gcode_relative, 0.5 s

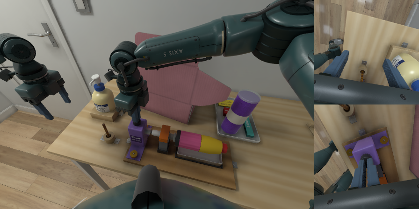R 410 52 172, -1 0 -100, 91 -41 -1, 5. L 461 329 180, 0 0 -100, 96 -28 0, 74. Base. Head -3 44. Camera 111 -4 521, 71 -3 -70, -5 -100 0

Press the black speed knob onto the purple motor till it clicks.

T1 G91 G1 X0.2 Y0.1 Z-13.5 A0.0 B0.0 C0.0 S7.7
